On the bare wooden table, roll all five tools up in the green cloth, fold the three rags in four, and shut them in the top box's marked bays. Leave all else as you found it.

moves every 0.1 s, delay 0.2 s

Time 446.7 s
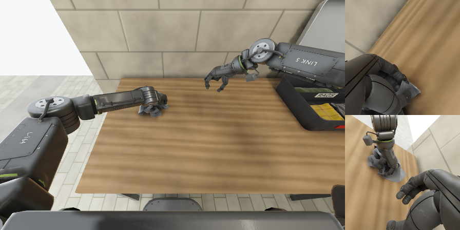C552 R544590355493600502410493543034t512516604i520563605m505563605r492534555l482533550e610539285 L486635368502600505467505406001t514463600i519448604m505450603r492466549l482466544e418571302 E500552

L499502499502500500500m500505498r499499499
Lt501490496i499509497m500506498
Lt501489496
L499503500501500499500i499510497r500499500
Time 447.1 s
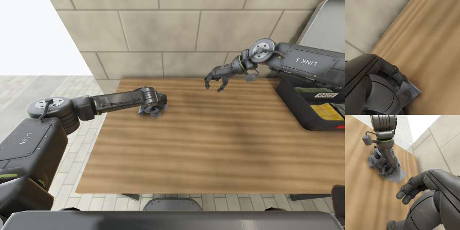C552 R544590355493600502410493543034t512516604i520563605m505563605r492534555l482533550e610539285 L486635368502600507467507406000t514463601i519449605m505451603r492465547l482465543e418572301 E500552

L499502500
Lm500507497
L500502499t501488495
hold
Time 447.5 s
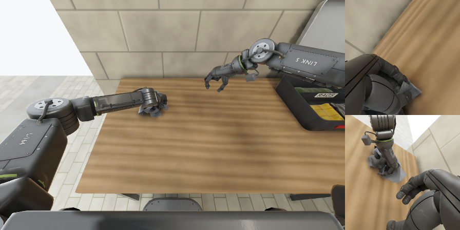C552 R544590355493600502410493543034t512516604i520563605m505563605r492534555l482533550e610539285 L486635368503600508467509406000t514463601i519449605m505451604r491464547l482465543e417572301 E500552

L500501499
Li499511496
hold
hold
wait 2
